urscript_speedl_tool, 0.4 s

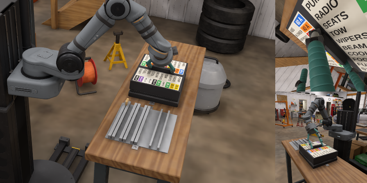R 209 810 1479, 19 64 75, -17 77 -62, 105. Base. Camera 927, 6 55 83, 99 -11 0

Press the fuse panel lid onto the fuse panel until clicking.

speedl(in_tool([0.002, 0.018, 0.015, 0.00, 0.00, 0.00]), a=5)
rq_move(65)
set_base([0.000, 0.000, 0.000])
